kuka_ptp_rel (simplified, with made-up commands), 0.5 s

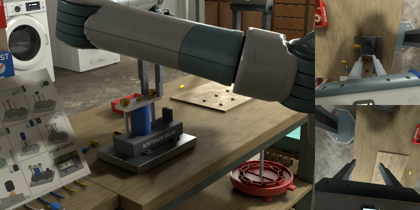R joints 116 54 -96 117 -70 97 -26, 504 -287 239, 0 0 -100, 100 -1 0, 90. L joints 105 29 -94 102 -77 91 -6, 582 102 175, 0 0 -100, -98 -18 0, 38. Torso joints 674. Base. Camera -237 949 538, 65 -69 -32, -74 -68 -4

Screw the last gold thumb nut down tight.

R: PTP_REL {A1 -0.06, A2 0.02, A3 -0.03, A4 0.05, A5 -0.06, A6 -0.06, A7 0.01}
L: PTP_REL {A1 3.34, A2 -0.39, A3 -4.93, A4 -0.29, A5 2.53, A6 -3.72, A7 55.10}
